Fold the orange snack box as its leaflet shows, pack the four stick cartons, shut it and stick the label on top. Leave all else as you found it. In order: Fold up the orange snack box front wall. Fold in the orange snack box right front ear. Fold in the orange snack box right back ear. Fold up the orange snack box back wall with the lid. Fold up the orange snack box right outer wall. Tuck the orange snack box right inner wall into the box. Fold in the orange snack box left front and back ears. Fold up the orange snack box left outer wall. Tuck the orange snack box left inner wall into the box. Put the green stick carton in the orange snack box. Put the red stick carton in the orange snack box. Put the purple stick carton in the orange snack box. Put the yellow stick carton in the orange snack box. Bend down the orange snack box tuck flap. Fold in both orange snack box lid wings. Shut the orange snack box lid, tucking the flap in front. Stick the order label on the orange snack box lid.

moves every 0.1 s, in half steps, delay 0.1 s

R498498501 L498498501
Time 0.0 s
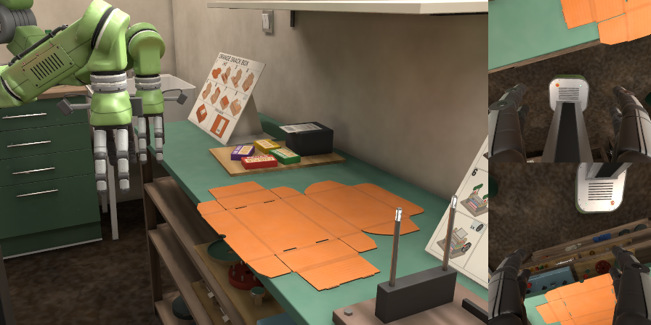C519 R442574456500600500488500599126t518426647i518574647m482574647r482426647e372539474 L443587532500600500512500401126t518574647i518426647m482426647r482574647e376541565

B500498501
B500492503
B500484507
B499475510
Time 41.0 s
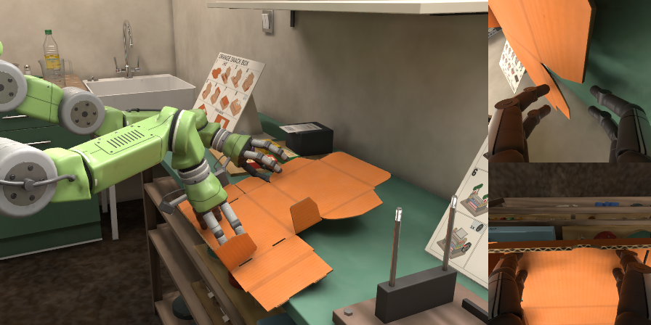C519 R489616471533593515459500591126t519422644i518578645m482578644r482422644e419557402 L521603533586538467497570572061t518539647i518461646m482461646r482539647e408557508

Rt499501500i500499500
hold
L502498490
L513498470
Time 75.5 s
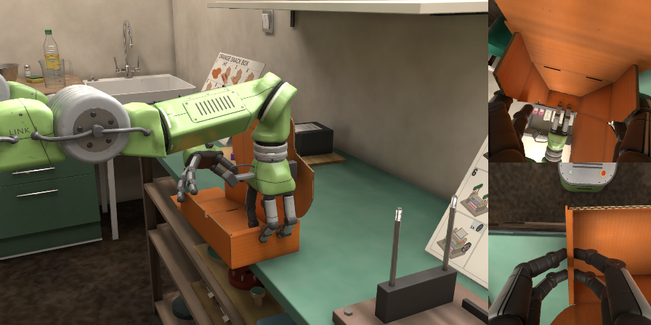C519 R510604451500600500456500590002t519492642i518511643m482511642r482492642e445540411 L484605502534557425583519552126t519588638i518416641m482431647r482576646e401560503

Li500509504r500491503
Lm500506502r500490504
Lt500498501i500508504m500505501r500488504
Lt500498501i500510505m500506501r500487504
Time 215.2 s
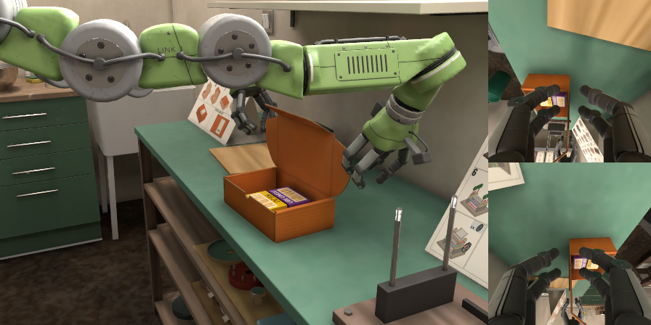C519 R555579465478587545411501455029t518477646i518522646m482523647r482478646e493518421 L510580551525587456588499548030t519523647i518477647m482477646r482522646e432544535

R467498553 L522496448
R469498547 L521498455
R474498543 L518498459
R482498528 L512498473499500498500
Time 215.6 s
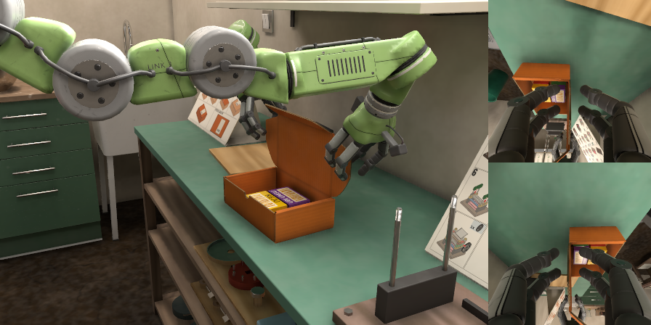C519 R550579476479587545411502455029t518477646i518522646m482523647r482478646e488522426 L515580541525587457588499548030t519523647i518477647m482477646r482522646e435545531

hold
hold
hold
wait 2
R495498498
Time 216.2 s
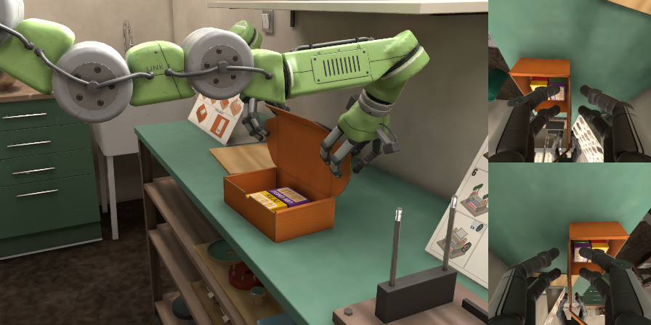C519 R549579477479587545411501454029t518477646i518522646m482523647r482478646e488522427 L516580540525586457588498548030t519523647i518477647m482477646r482522646e435545530

R493498499 L496498500
hold
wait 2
Rt500505500i500495500m500494500r500505500 Lt500494500i500506500m500505500r500495500
Rt500511500i500489500m500489500r500510500 Lt500489500i500512500m500511500r500489500
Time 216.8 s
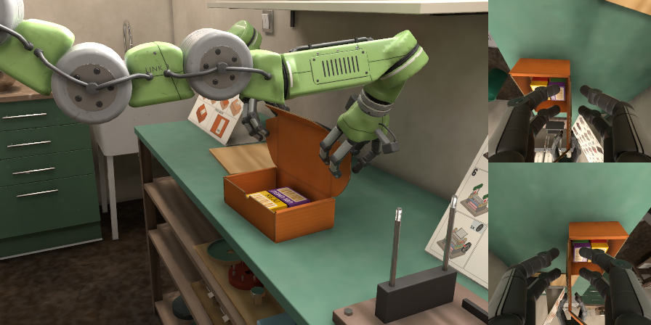C519 R549579477479587545411501454029t518477646i518522646m482523647r482478646e487522427 L516580540525586457588498548030t519523647i518477647m482477646r482522646e435545530

Rt500512500i500488500m500488500r500511500 Lt500488500i500512500m500512500r500488500
Rt500503499i500495499m500495499r500505499 Lt500497499i500506498m500505499r500495499
Rt500509496i500486494m500485494r500514494 Lt500490496i500515494m500514494r500486494
Rt500502500i500498500m500498500r500503500 Lt500499499i500502499m500502499r500498499
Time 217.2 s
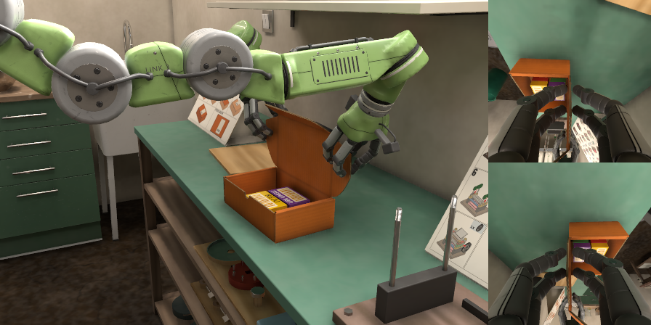C519 R549579477478587545411501454005t518488645i518510645m482510645r482489645e487522427 L516580540525586457588498548005t519511645i518491645m482490645r482510645e435545530

Rt500506499i500492498m500492498r500507498 Lt500493498i500509497m500510497r500491497
Rt500511496i500485493m500484493r500515493 Lt500488495i500517492m500517492r500483492
Rt500515492i500478488m500478487r500521488 Lt500484492i500523487m500522488r500477488
Rt500511494i500484491m500483490r500517491 Lt500487494i500519490m500519490r500480490
R494498496500508500500t500508496i500488494m500488493r500512494 L495496498500492500500t500489495i500516492m500516492r500484492
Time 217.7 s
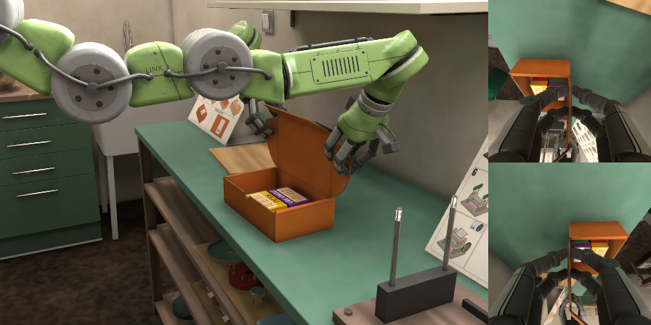C519 R549579477478587545411501454000t518493645i518506644m482506644r482493644e487522427 L516580540525586457588498548000t519508645i518494644m482493644r482507644e435545530

R489498496500522500500t500506497i500490495m500490495r500510496e479534492 L491496495500478500500t500491495i500514493m500513493r500486493
R484498494501538502500t500506497i500491496m500491496r500509496e461556487 L487498491499462503500t500492496i500512494m500512494r500488494
R477498493499552503500t500506497i500492496 L483498488499448503500t500493497i500511495m500511495r500489495
R475498494499562503500 L484498483499438503500i500510496m500510496r500490496
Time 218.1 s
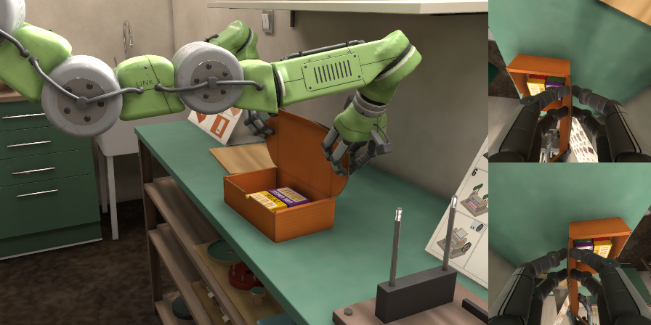C519 R547579476487587548404501472000t518491645i518506644m482507645r482493644e479532424 L515580539532587462577499564000t519508645i518494644m482493644r482507644e429551526

R473498499499568503500 L485498481497432503500i500509496
R475498503497572503500 L488498479497430503500t500493497i500508496r500491496
R476498509497574503500t500508496i500492496m500488494r500510495 L492498477497428503500i500507497m500509496r500492496
R477498513497574503500 L495498476500428504500t500494497i500506497r500493496
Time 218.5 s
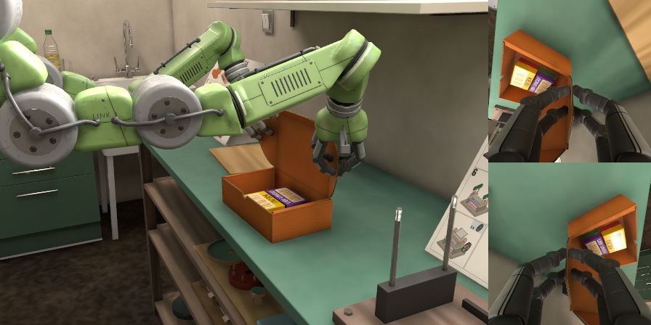C519 R544579476506587548401499514000t518491645i518505644m482507645r482493644e468540423 L513579537543587477545501589000t519509645i518495644m482492645r482507645e423558520

R478498515497574503500t500509496i500491496 L499498474500428504500i500505498m500508497r500494497
R480498518497572503500m500487494r500511495 L501498473500430504500
R482498519496568502500t500510496i500490496r500512495 L504498474500432504500r500493497e509506463
R486498517496560500500 L505498478502438504500t500493497i500506497m500509496r500492496
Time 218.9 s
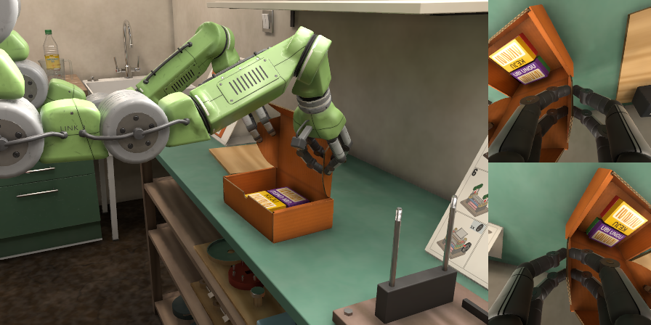C519 R540579478529589536425498566000t518491645i518505644m482507644r482493644e454545425 L512579532546589503490502599000t519509645i518495645m482492645r482507645e420562509

R488498517496554500500 L507498481502448504500
R492498517496544502500 L509498485502458504500
R493498514498536501500t500507497i500492496m500489495r500509496 L506498489502466504500
R489502505502524495500i500493497m500491496r500508496 L497500488504476494500
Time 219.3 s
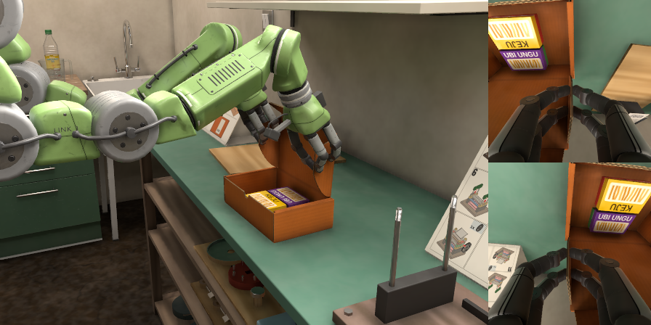C519 R538579481539590521452500588000t518491645i518506644m482507645r482493644e451545429 L514579529540590519456500590000t519509645i518494645m482493645r482507645e423560505

R479510497510510480500t500506497i500494497 L483506486510488480500
R469516486516502468500m500492496r500507497 L469514481515496466500
R463522482521500460500i500495497 L464520479521500460500
R463528482521500455500i500494497 L465524481524502456500
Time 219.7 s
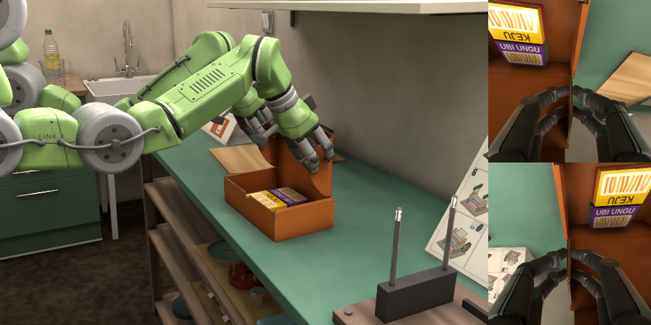C519 R535580480553581524459499591000t518491645i518506644m482507645r482492644e438555422 L511581527551581529449501586000t519509645i518494644m482493645r482508645e409571500

R466534483524500452500m500491496r500508496 L466530483525502453500
R468538484524500452500t500507497i500492497m500490496r500509496 L469534486525500453500
R471540485523500454500i500491496m500489495r500510495 L472536487525500453500
R477540489520500458500t500508496m500488494 L477536489522500457500
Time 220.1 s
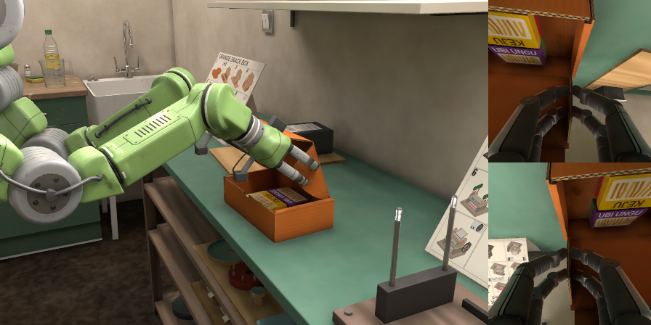C519 R529585477576554535459497591000t518491645i518506644m482507645r482493644e419567409 L505586524573555541449503586000t519509645i518494644m482493645r482508645e385581496

R482536490517500461500 L481534491520500462500
R486530493514498469500 L486528493517500470500
R491524495511498477500 L490520493512502479500
R494516496507500486500 L496512495507502486500
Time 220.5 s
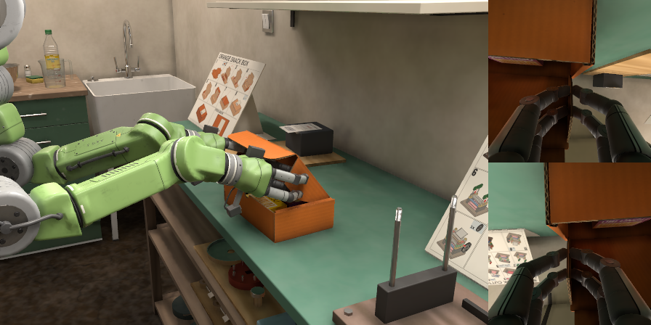C519 R526590475586531541458497591000t518492645i518506644m482507645r482493644e410572403 L502591523583531547450503587000t519509645i518494644m482493645r482508645e373583496

Rt500509496i500490495m500487494r500511495
hold
hold
Rt500505498i500495498m500493497r500506497
Rt501500500i500500501m500500501r500501500
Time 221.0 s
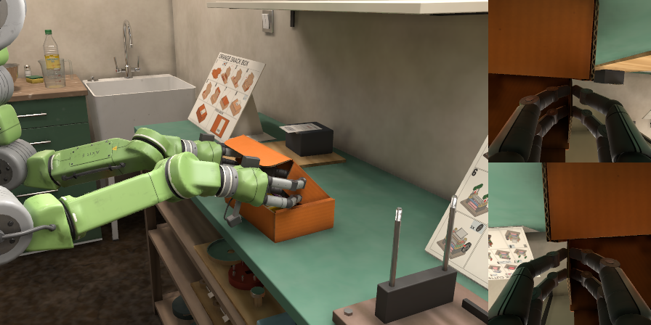C519 R525591475587526541458497591000t518491645i518506644m482507645r482492644e410573402 L501592522585526547451504587000t519509645i518494644m482493645r482508645e372584496

Rt500499500i500501500m500501500r500499500
Rt500498500i500502500m500502500r500499500
Ri500502499m500502499r500498499
R500502500t500498500i500503500m500503500r500498500
Rt500492500i500510501m500509501r500490501
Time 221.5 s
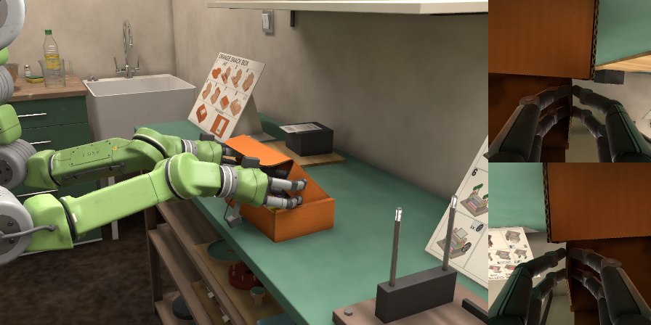C519 R525592475587526541458497591004t518488645i518508644m482509645r482490644e410573402 L502592522585526547451504587000t519509645i518494644m482493645r482508645e372584496

Rt500490501i500511502m500510502
Ri500510502r500492502
Rt500497501m500505501r500496501
R482494490500498500500
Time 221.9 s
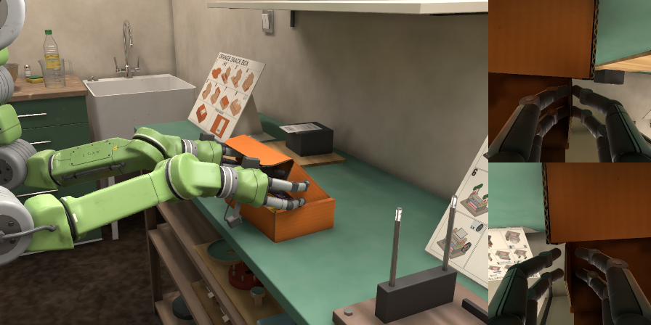C519 R525592475587526541458497591024t518478646i518519646m482519646r482481646e410574402 L502592522585526547451504587000t519509645i518494644m482493645r482508645e372584496

R455486474496496500500t500501500
R436480461491494500500m500501500
R435476455487492501500i500501500r500499500 Lt500493497i500507497m500510495r500491496
R460472448477492508500
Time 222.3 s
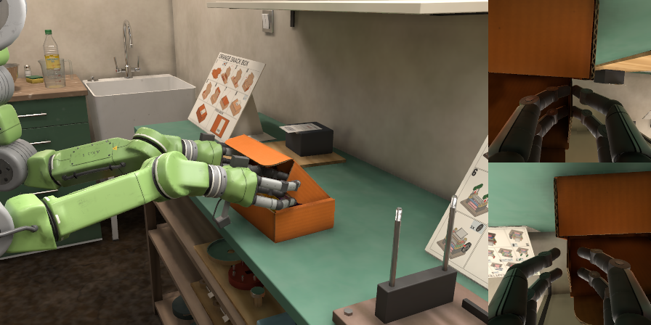C519 R516589470586528543455500589025t518479646i518520646m482520647r482480646e400569395 L502592522585526546451504587000t519509645i518494644m482493645r482508645e372584496

R495466441461490520500e486468509
R523460439447488529500e528488538
R538454439439486535500
R534462445444488532500
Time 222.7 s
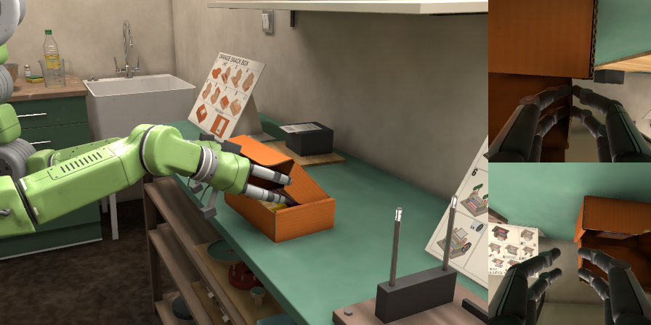C519 R516583458577552537447518583026t518479646i518521646m482521647r482479646e403565400 L501592522585526547451504587000t519509645i518494644m482493645r482507644e372583496

R520476467467494520500
hold
R499498498498500501500
Lt500492497
